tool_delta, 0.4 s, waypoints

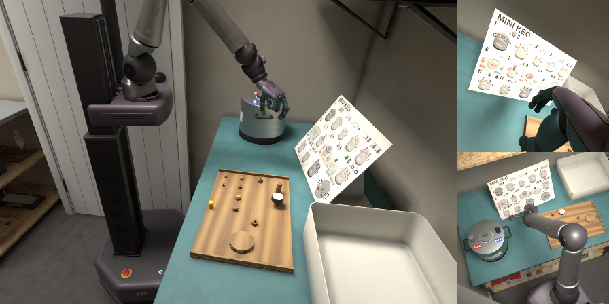R 179 389 939, 1 100 1, 90 -1 -43, 51, tips 15 14 124, 24 79 125, 6 80 125, -10 40 66, -22 39 60. Base. Camera 1394, 2 51 86, 100 -4 0

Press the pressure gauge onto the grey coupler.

R361567574500499530499t500500500i500500500m500500500r500500500l500500500
